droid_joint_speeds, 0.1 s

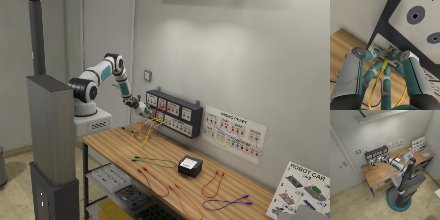R joints -31 69 74 65 -26 65, 786 320 932, 79 1 -61, -18 -95 -24, 40, tips 0 -36 147, 26 -8 146, 21 29 147, -1 12 145, -8 -10 146. Torso joints 837. Base. Camera -544 -1134 1688, 68 65 -34, 71 -70 9

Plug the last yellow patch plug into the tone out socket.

[0.00, 0.00, 0.00, 0.00, 0.00, 0.00, 0.84, 0.000, 0.000, 0.000, 0.000, 0.000, 0.000, 0.000, 0.000, 0.000, 0.000, 0.000, 0.000, 0.000, 0.000, 0.000, 0.000, 0.000, 0.000, 0.00]
